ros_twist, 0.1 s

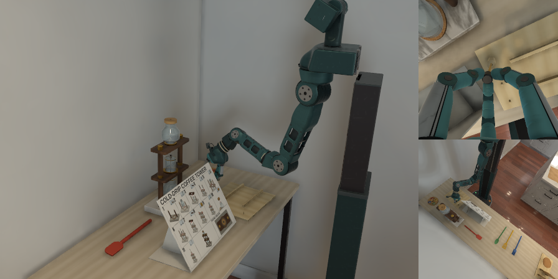R 513 -125 153, 18 -6 -98, -90 -40 -14, 13, tips 0 -16 152, 12 7 152, -13 7 152. Base. Camera -160 1765 1094, 33 -88 -35, -93 -36 3

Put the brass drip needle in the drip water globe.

twist: {linear: {x: 0.000, y: 0.000, z: 0.000}, angular: {x: 0.00, y: 0.00, z: 0.00}}
gripper: {position: 0.000}
thumb: {thumb_x: 0.000, thumb_y: 0.000, thumb_z: 0.000}
index: {index_x: 0.000, index_y: 0.000, index_z: 0.000}
middle: {middle_x: 0.000, middle_y: 0.000, middle_z: 0.000}
cmd_vel: {linear: {x: 0.000, y: 0.000}, angular: {z: 0.00}}
